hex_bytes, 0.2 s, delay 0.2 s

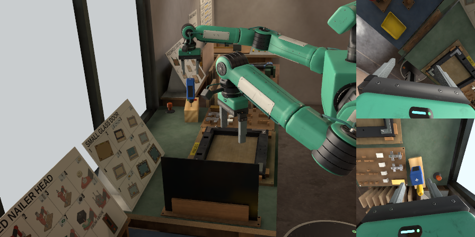R 31 568 1864, 0 100 -1, -100 0 9, 59. L 139 513 1038, 1 100 0, -33 0 94, 110. Base. Camera 821, -2 41 91, 100 6 0

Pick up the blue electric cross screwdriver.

7EA80D87D7ED7ED7E376F800800800800800800000800800800
